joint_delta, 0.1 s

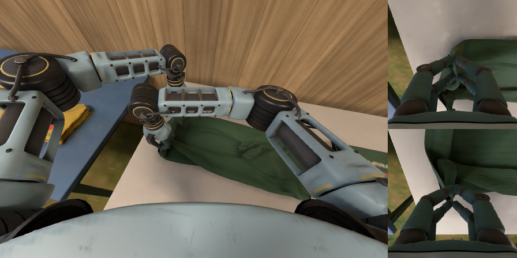R joints 78 -4 -86 92 -102 95 20, 341 119 89, 0 0 -100, -26 -97 0, 0, tips 19 -1 131, 19 8 132, -19 6 133, -19 -8 133. L joints 96 21 -104 80 -83 79 -47, 520 68 89, 0 0 -100, -26 -97 0, 0, tips 19 10 131, 19 -5 132, -19 1 130, -19 17 130. Torso joints 654. Base. Head 0 58. Camera 124 3 539, 53 0 -85, 0 -100 0

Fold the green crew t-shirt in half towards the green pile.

R521553533583534536527500t500528478i500457463m500455460r500545461 L525464523491522533526500t500470480i500541463m500536466r500460473 E500500
